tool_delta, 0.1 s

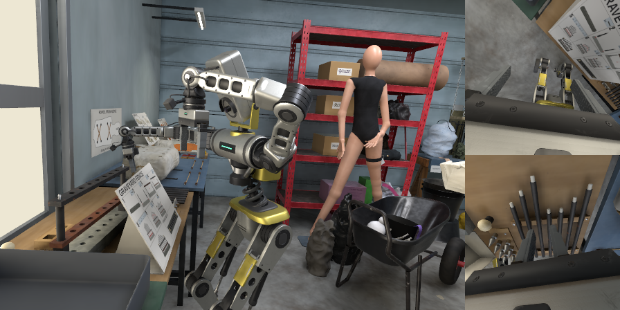R -506 381 1521, 23 97 0, -18 4 98, 27. L -112 142 857, 0 100 0, -55 0 84, 110. Base. Camera 541, 1 17 99, 100 -7 0

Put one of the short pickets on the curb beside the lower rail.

R495514545500491510500 L500500500 B500500500
